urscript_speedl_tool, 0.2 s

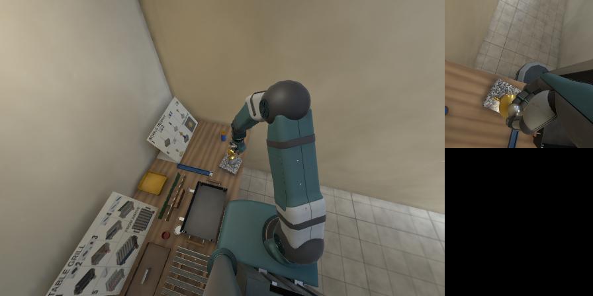R 64 751 474, -45 80 40, 60 60 -53, 23, tips 15 27 124, 21 66 126, 4 66 125. Camera 1026, 0 85 52, 100 0 0

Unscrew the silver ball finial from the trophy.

speedl(in_tool([0.002, 0.000, 0.001, 0.00, -0.14, -0.17]), a=5)
rq_move(233)
set_thumb([0.000, 0.000, 0.000])
set_index([0.000, 0.000, 0.000])
set_middle([0.000, 0.000, 0.000])
